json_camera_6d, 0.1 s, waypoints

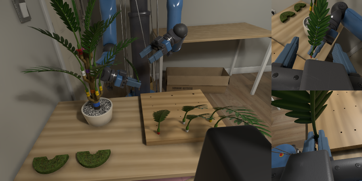R 12 -34 864, 93 27 23, 4 55 -83, 10. L 53 -164 809, -78 62 -12, -48 -46 75, 76. Base. Camera 1264, -6 -84 -55
{"right": {"position": [0.012, -0.034, 0.864], "rotation": [0.353, -0.788, -0.505, 0.040, 0.552, -0.833], "gripper": 0.010}, "left": {"position": [0.053, -0.164, 0.809], "rotation": [-0.412, -0.638, -0.651, -0.477, -0.458, 0.751], "gripper": 0.076}, "base": [0.000, 0.000, 0.000]}

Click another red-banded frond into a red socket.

{"right": {"position": [0.012, -0.034, 0.864], "rotation": [0.355, -0.792, -0.497, 0.039, 0.544, -0.838], "gripper": 0.000}, "left": {"position": [0.053, -0.164, 0.809], "rotation": [-0.415, -0.632, -0.654, -0.483, -0.456, 0.747], "gripper": 0.076}, "base": [0.000, 0.000, 0.000]}
